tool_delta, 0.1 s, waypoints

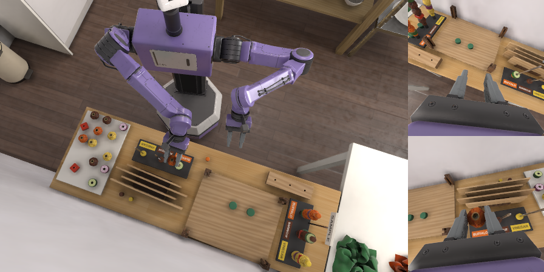R -136 1077 147, -23 74 -63, -94 0 34, 39. L 122 1054 215, -8 74 -67, -99 0 12, 39. Base. Camera 1303, 0 97 23, 100 0 0

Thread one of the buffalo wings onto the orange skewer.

R496488500501500500497 L500500500499500501500 B500500500
